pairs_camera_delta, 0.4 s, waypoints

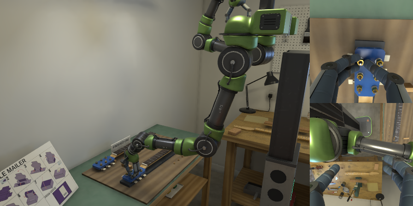R 470 -458 1371, 11 98 14, -83 1 56, 90, tips 0 -54 146, 12 53 147, -12 53 147. L -127 396 1345, -1 96 27, -78 -18 59, 6, tips 0 13 146, 12 -10 147, -12 -10 147. Base. Camera 1672, 1 -96 -27

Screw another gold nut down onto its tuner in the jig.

R: rotation rx=+0.0 ry=+0.0 rz=-0.1 grip=+1 thumb thumb_x=+0 thumb_y=+0 thumb_z=+0 index index_x=+0 index_y=+0 index_z=+0 middle middle_x=+0 middle_y=+0 middle_z=+0 | L: position x=+1 y=+1 z=+0 rotation rx=-0.6 ry=+45.0 rz=+12.6 grip=-6 thumb thumb_x=+0 thumb_y=-9 thumb_z=-4 index index_x=+0 index_y=+5 index_z=-2 middle middle_x=+0 middle_y=+3 middle_z=-1 | base forward=+0 left=+0 turn_left=+0.0
